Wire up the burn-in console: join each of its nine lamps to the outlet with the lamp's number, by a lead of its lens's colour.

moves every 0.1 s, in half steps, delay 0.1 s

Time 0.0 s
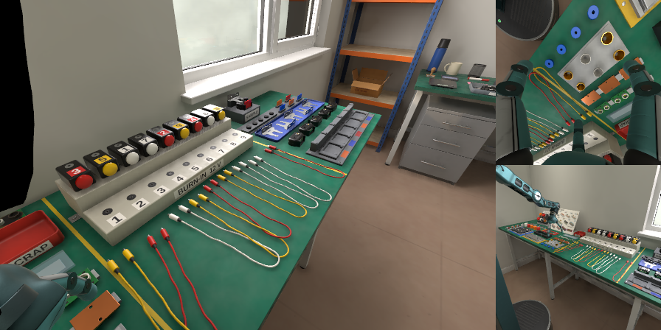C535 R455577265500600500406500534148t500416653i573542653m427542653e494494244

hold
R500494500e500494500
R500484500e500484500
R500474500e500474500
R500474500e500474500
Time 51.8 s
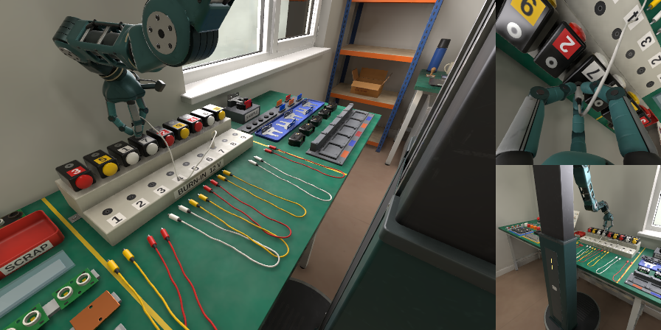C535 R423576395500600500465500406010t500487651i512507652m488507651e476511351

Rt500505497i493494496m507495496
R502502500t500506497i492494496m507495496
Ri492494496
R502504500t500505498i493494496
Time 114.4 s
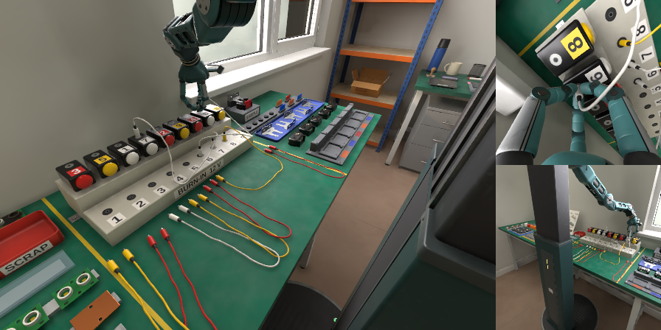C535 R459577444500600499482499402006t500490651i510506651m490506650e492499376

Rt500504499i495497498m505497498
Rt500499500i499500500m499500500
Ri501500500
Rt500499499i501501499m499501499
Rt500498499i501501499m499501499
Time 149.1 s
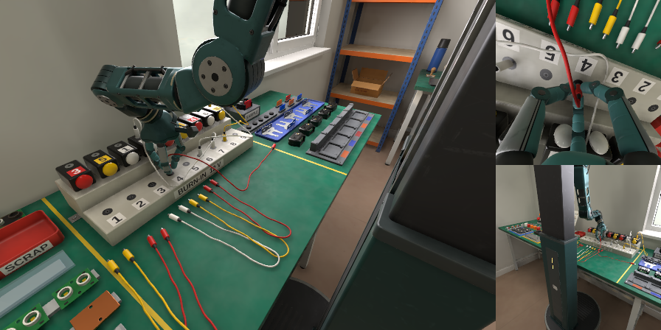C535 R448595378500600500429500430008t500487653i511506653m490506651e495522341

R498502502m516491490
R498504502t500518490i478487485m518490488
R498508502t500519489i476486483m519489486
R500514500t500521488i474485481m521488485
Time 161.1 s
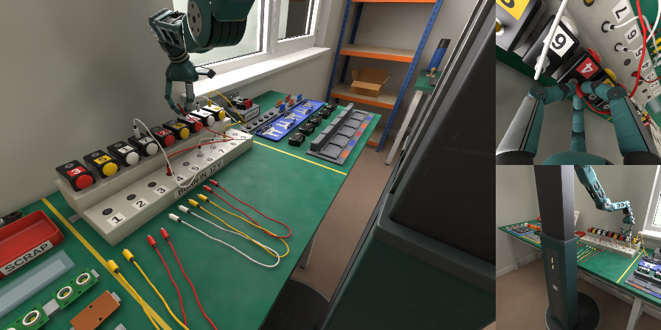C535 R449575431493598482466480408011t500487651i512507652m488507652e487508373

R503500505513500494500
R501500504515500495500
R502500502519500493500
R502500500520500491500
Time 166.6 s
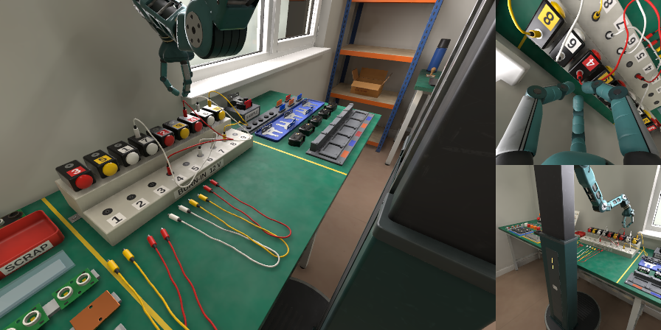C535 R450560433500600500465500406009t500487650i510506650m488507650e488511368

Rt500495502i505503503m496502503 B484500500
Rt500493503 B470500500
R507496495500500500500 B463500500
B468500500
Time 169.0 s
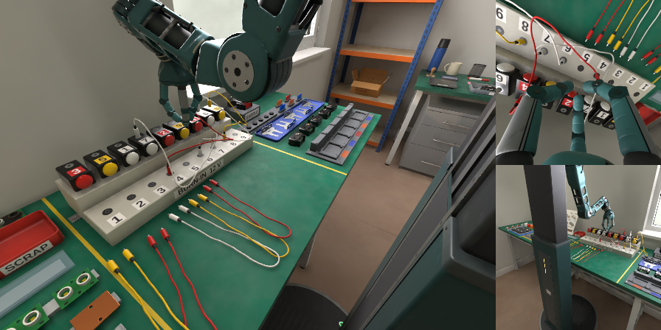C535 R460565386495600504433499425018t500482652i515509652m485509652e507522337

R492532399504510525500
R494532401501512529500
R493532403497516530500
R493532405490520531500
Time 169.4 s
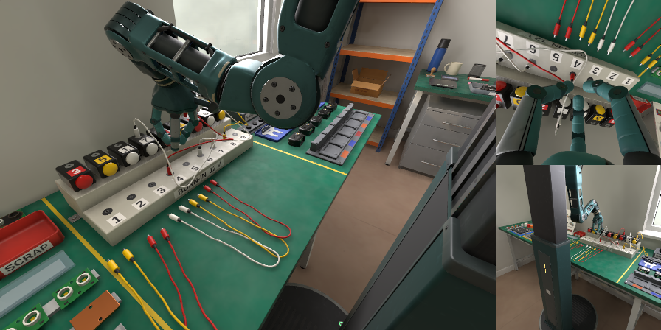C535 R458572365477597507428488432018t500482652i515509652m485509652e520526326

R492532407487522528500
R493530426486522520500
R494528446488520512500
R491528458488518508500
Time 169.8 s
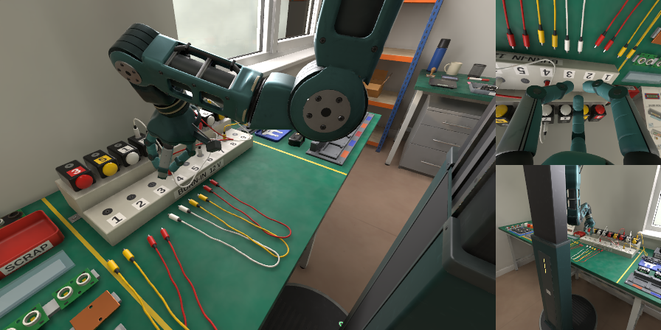C535 R457578349463593504422471445018t500482652i515509652m485509652e528527323

R491528460489516506500
R491532462489518502500
R492536466490520498500
R490538468491520494500
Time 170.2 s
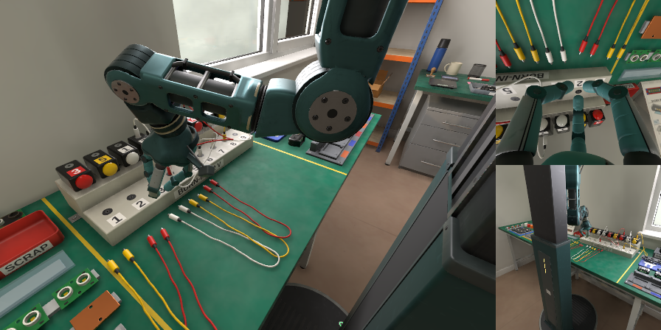C535 R455584341462592503416466458018t500482652i515509652m485509652e527527322

R489540472491520492500
R487544479494514487500
R488546488495510481500
R487548492496508477500
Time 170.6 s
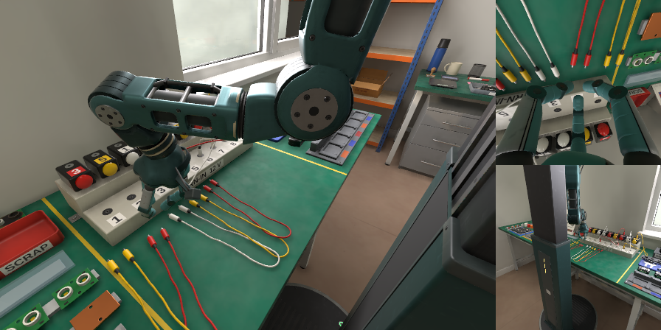C535 R453592337469595503410471468018t500482652i515509652m485509652e522527323

R489544494498506477500
R492528497499504486500
hold
hold
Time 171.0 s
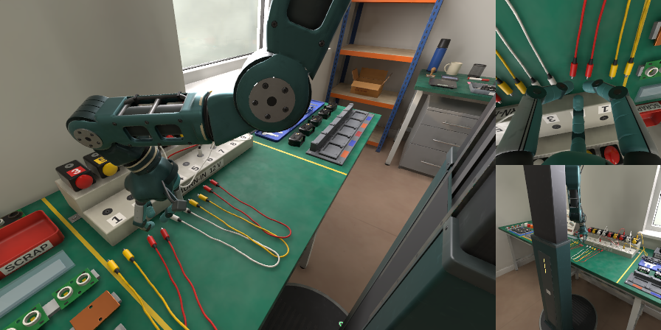C535 R451600336481598502405483473018t500482652i515509652m485509652e510524324

hold
hold
hold
hold
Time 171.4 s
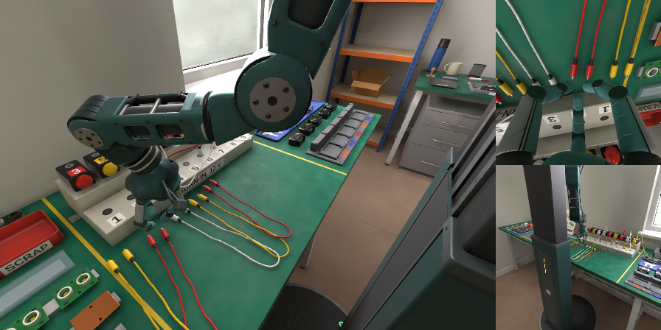C535 R452600336481598502405482473018t500482652i515509652m485509652e510524324

hold
R500500498
hold
hold
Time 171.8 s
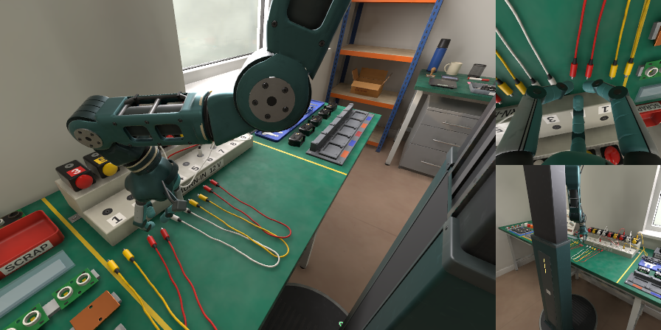C535 R452600336481598502406482473018t500482652i515509652m485509652e510524324

R510512492511508498500
R519524483520518500500
R524530478524524500500
R524528480522524500500
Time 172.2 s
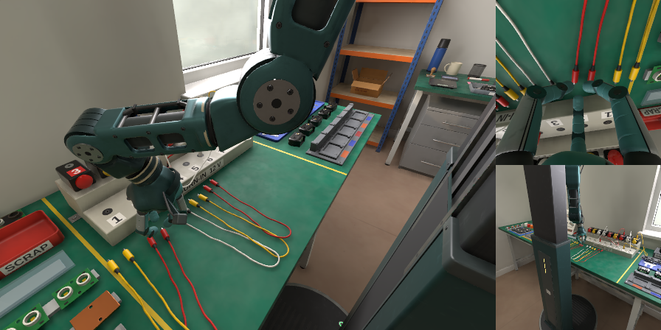C535 R455604334482597515403485481018t500482652i515509652m485509652e511524322

R517522487514516499500
R505518495
R498514502
R495510505
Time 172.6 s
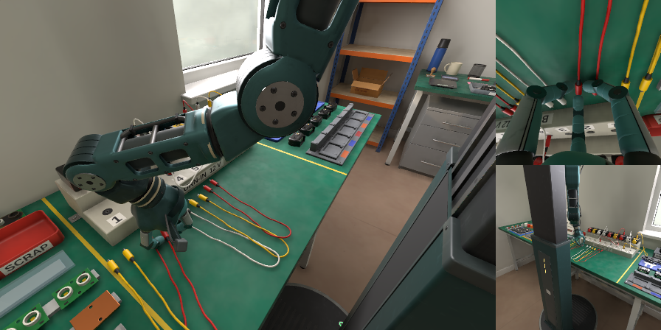C535 R456607332484596523402486487018t500482652i515509652m486508652e509524320

R497508508
R496508509t500503500i498499500m500500502
R496508509t500505500i496498500m501499502
R499508506500500500500t500505500i496498500m498501501
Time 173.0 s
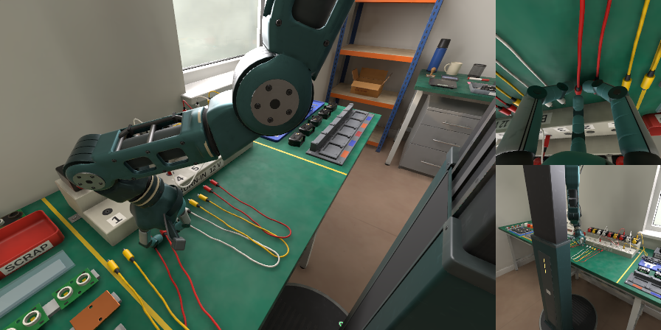C535 R455608334484596523402486487015t500485653i514508653m486508652e508524321

R499504504504498503500t500501500i499499500m501500500
R500502502507498505500t500502498i496498497m504498498
R499500504
R497498504500500500500
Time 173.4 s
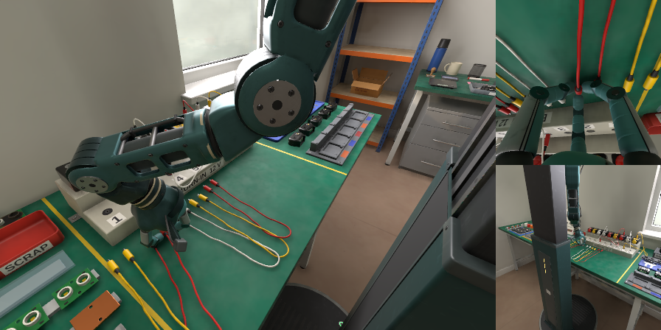C535 R455608334481595526402484485013t500486652i513507652m487508652e509524320

R497494504489500492500i497498499
R495492505480500486500
R495490507477500482500
R495490505475500481500m501499500
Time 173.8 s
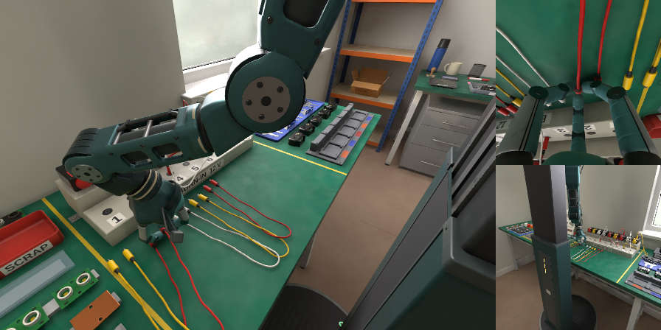C535 R455607335489598515401491487012t500486652i513507652m488507651e505523322

R497490506475500481500
R497492506477500482500
R497494504486500489500
hold
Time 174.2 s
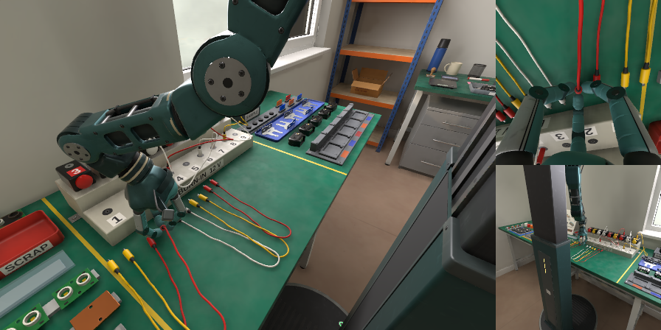C535 R454605335500600501401500488012t500486652i513507652m488507652e497520325

hold
hold
R500494500500492500500
R498488502500482502500
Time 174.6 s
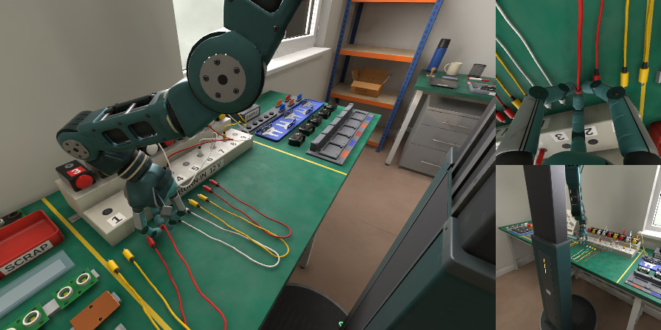C535 R455605335500600500401500486012t500486652i513507652m488507652e496519326

R495486503500478502500
R497486504499478504500
R500484502501478504500i497497498
R500484502501478506500
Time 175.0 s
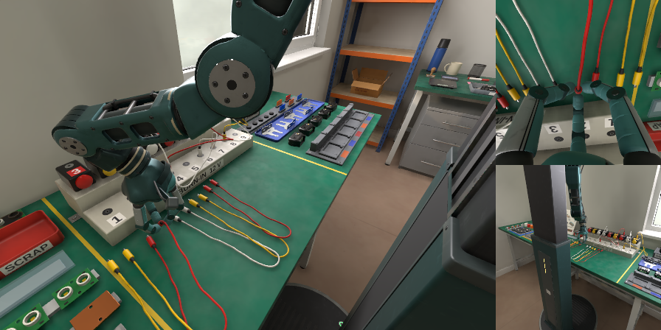C535 R454602336498600499404498472012t500486652i513507652m488507652e499520325

R498484502501478506500
R497486504501478506500
R495486503501478504500
R495486503502478500500
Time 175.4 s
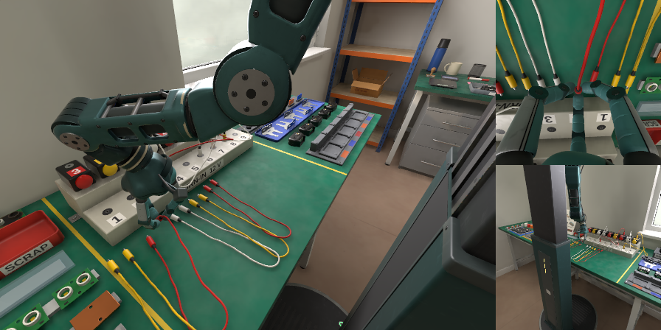C535 R453598336494600499411494456012t500486652i512507652m488507652e504523324

R495486503502478498500i497497498
R495486503502478498500i497497498
R493482507503474496500i497497498
R490480508506468491500i497497498
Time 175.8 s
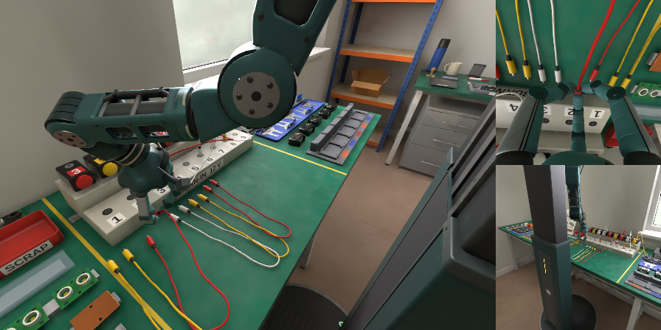C535 R452595337495600500419496441012t500486652i512507652m488507652e505523323

R486478512507466485500i497497498
R483482513506470481500i497497498
R481484517506474481500i497497498
R478488518505476483500i497497498
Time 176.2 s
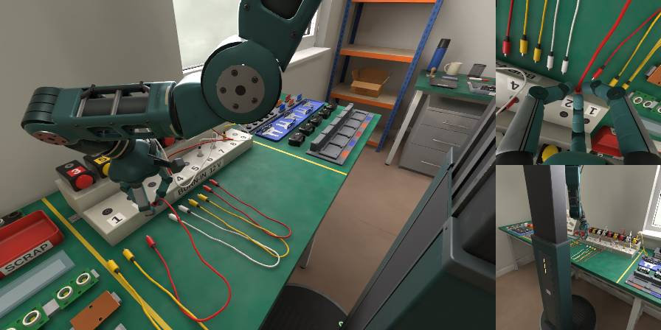C535 R449591340507600504434508425012t500486652i512507652m488507652e498520323

R478490520503472486500i497497498
R478492522499468492500i497497498
R477492524499464494500t500503499i497496498
R475494524499464494500i497496498
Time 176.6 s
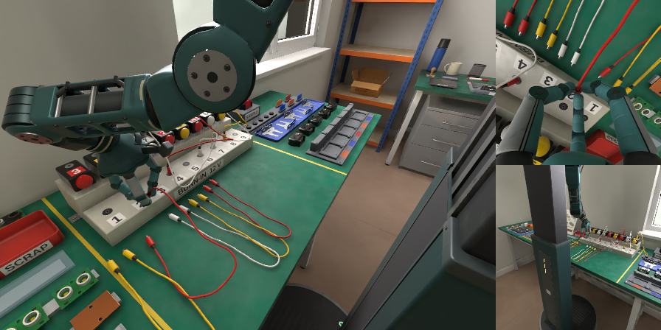C535 R445590344513599507450512414012t500486652i512507652m488507652e493518323

R473498526499464492500i497496498m501499499
R469502527497464491500i497496498
R469504527497464491500i497496498
R467504526497464493500i497496498m501499500
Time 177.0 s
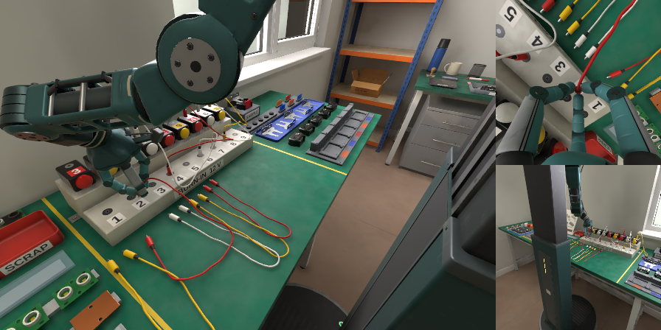C535 R439590350518598509478513403012t500486652i512507652m488507651e487514324

R469504527497464493500i497496498m501499500
R471506527497466493500i497496499m501499500
R481512517499478496500i497496498
R493518507i497496498
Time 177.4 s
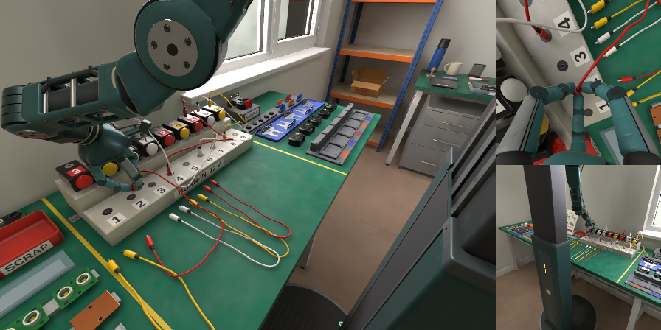C535 R433591355520597511500512401012t500486652i512507652m488507652e482511326

R498514500i497496498
Ri497496498m501499499
Ri497496498m501499499
Ri497496498
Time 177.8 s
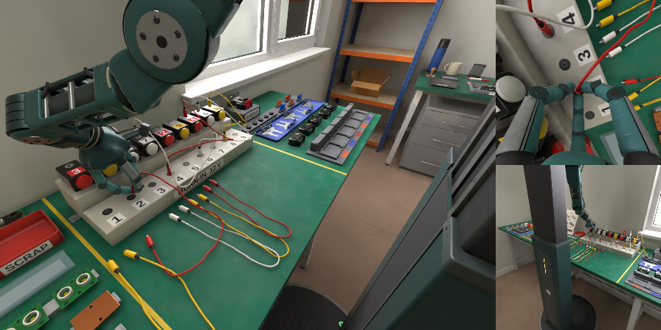C535 R433593355520597512500512401012t500486652i512507652m488507652e481510326

Ri497496498
R498506500498500500500i497496498
R496510497i497496498
R496510497i497496498m500499500
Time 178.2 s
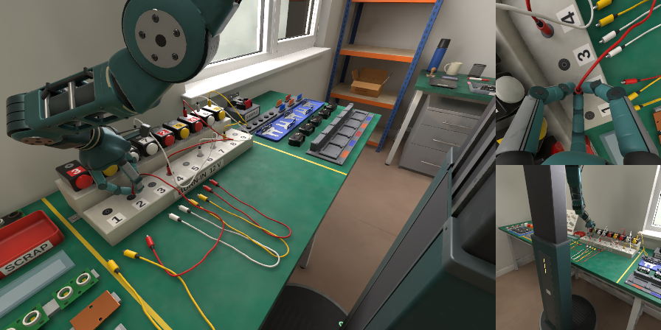C535 R433594355520597511500511401012t500486652i512507652m488507652e480509326

R496506497i497496498m500499500
R496504497500500502500i497496498m500499500
R494502497497500504500i497496498m501499500
R492500497495500507500i497496498
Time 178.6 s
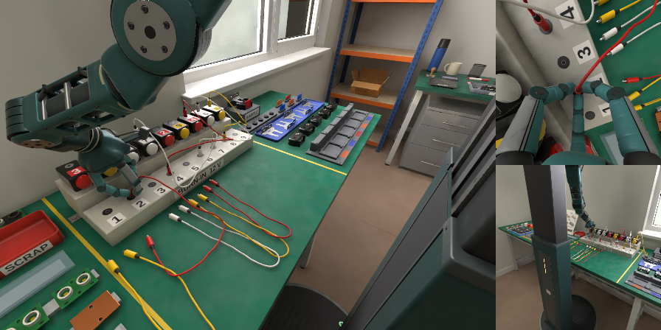C535 R432595354519598510500511401011t500486652i512507652m488507652e479508326

R492500497494500509500i497496498m501498499
R494500497494500513500t500504498i496496497m503498498
R496500497491500517500i496496497m503498498
R500500500488500520500i496496498
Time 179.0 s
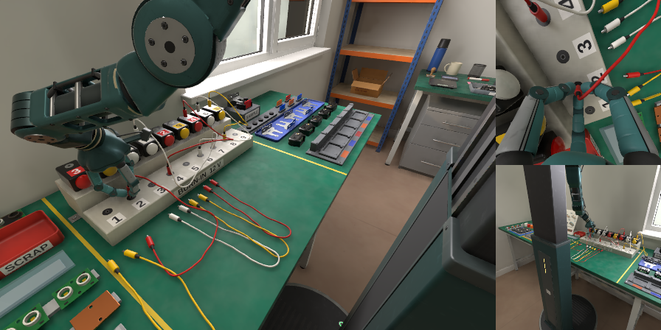C535 R431595354510599506500506400009t500486652i511507651m490506650e485513326

R502500500488500520500t500503499i497496499m501499500
R500500500491500515500i497496499
Ri497496498
R498502500i498496498m499500500
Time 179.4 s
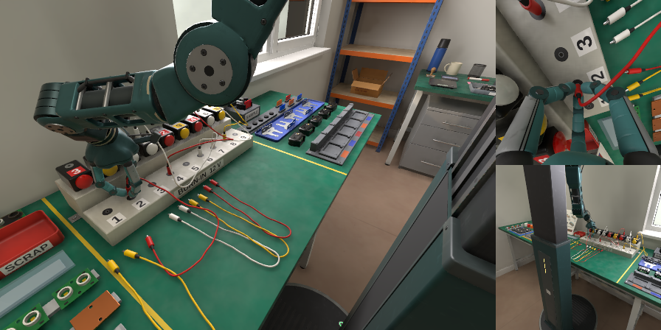C535 R430594353500600499499499400009t500486652i512507652m490506651e493517327

Rt500502499i498497498
Ri498497499
Rt500503499i497497499m501499500
Ri497497499
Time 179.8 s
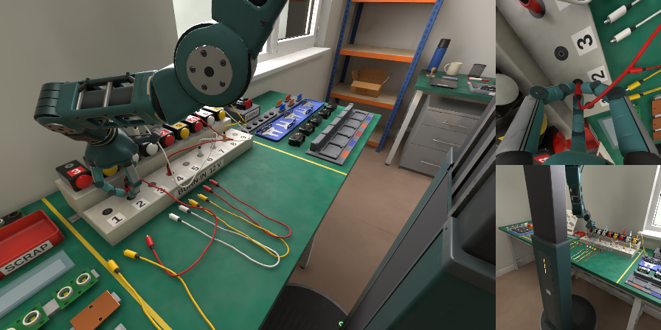C535 R430595353500600500499500400010t500486652i512507652m489506651e493517327

Ri497497498
Rt500505498i494494496m505497497
R498502500t500510495i488490492m511493493
Rt500515492i483487488m517490489
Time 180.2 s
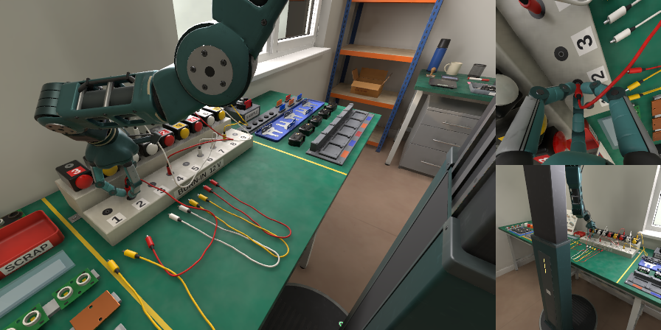C535 R430595353500600500499500400008t500487652i511506651m491505650e493517327

R498504500i483487488m515491489
Ri483487489m515491490
R500506500t500515492i482487487m516491489
R500512500t500517490i480485485m518489487
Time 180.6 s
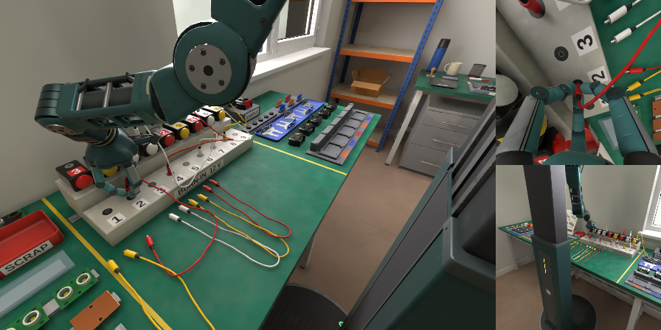C535 R430595353500600500499500400006t500488651i511506651m492505650e492517327

R500518500t500519489i477484483m520488485
R500522500t501520488i476483481m521487483
R500526500i477483482
R500524500i477483482m521488484
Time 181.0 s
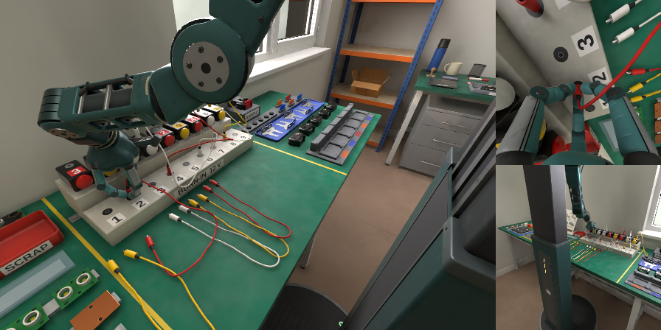C535 R430597354500600500499500400005t500488651i510506650m492505649e491516327

R502520498
hold
hold
R502508500
R502498500
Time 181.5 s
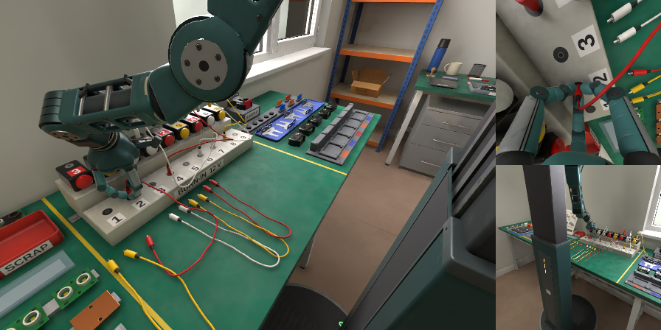C535 R430597354500600500499500400005t500488651i510506650m492505649e491516327

R500498500
hold
Rt500518490i477487484m519489486
Rt500517490i479488485m518490487
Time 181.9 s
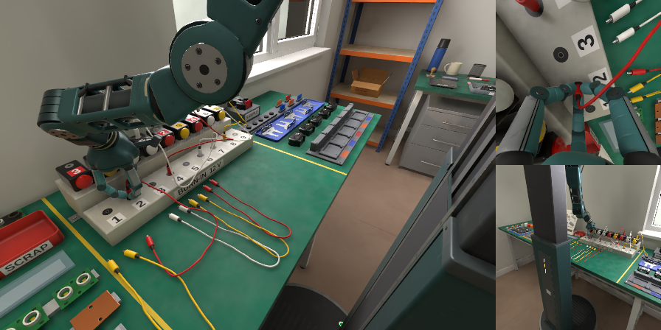C535 R430597354500600500499500400006t500488651i510506651m492505649e491517327

Rt500513493i483490489m514492491
R500500500t500512494i485491491m512493492
Rt500509496i489493494m509495495
R500502500t500503498i496498498m503498498
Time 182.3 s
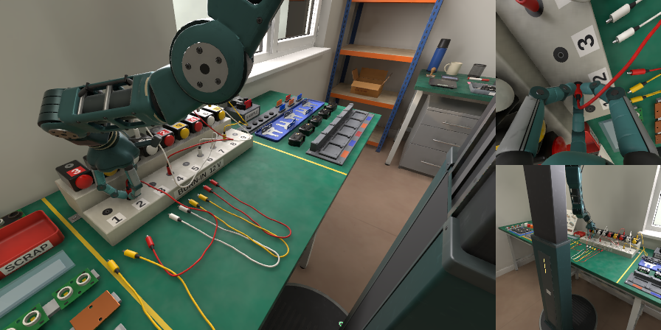C535 R430597353500600500499500400007t500487651i511506651m491505650e492517327

Rt500500499i500500499m500500499
Rt500499500i501500500m499500500
Rt500499500i501501500m499501500
Rt500498500i502501500m498501500
Rt500494500i505503500m494503500
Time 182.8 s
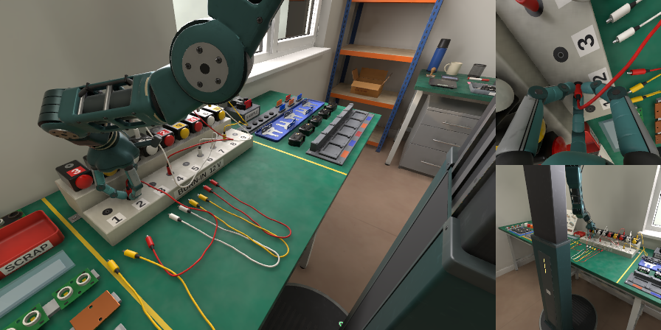C535 R430597353500600500499500400011t500485651i513507651m490506650e491517327

Rt500493501i506504501m493504502
Rm493504502
Ri503502501m495503502
R500492500t500498500
